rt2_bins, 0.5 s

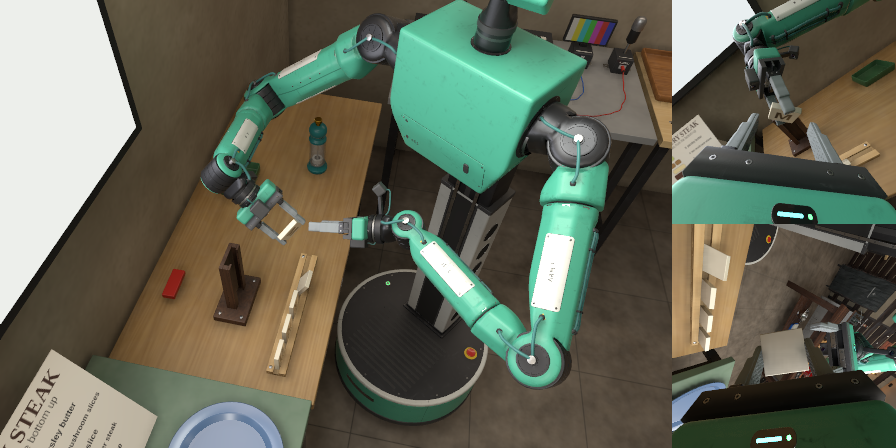R 446 -166 305, -36 72 -60, -78 13 62, 57. L 402 -111 334, 50 -82 -26, -70 -22 -68, 72. Base. Camera 953 454 1281, -47 -44 -77, -72 69 5

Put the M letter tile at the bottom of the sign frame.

0 128 128 129 129 141 125 153 127 126 126 129 124 131 88 128 128 128
